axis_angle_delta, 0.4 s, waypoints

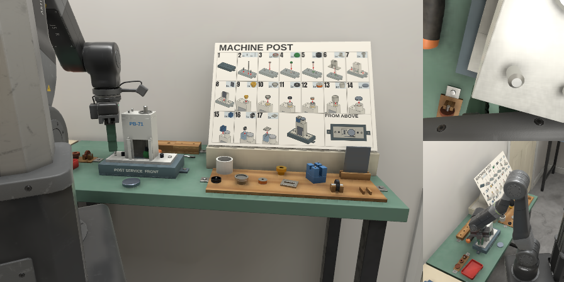R 316 -166 64, 0 0 -100, -99 14 0, 10. Camera -490 -96 303, 88 -39 -28, -40 -91 -1

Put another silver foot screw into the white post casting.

position: 0.0 -0.1 -1.1; rotation: -0.93 0.23 0.30 0.1; gripper: 0.0
